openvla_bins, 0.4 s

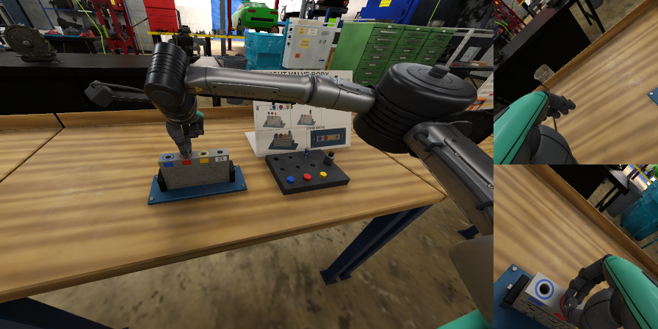R -158 -36 435, -5 77 64, -24 -63 74, 8, tips 15 34 124, 23 57 125, 6 57 125, -10 43 56, -22 42 51. L -397 -84 203, -5 77 63, 25 62 -74, 96, tips 15 12 123, 21 -106 124, 4 -106 125, -13 -107 122, -28 -104 102. Base. Head -15 28. Camera 384, 5 -77 -63

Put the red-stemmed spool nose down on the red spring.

128 127 127 128 128 128 30 128 117 131 129 134 130 128 136 131 128 128 128 128 128 128 128 128 128 128 128 128 255 128 128 128 128 128 128 128 128 128 128 128 128 128 128 128 128 128 128 128 128
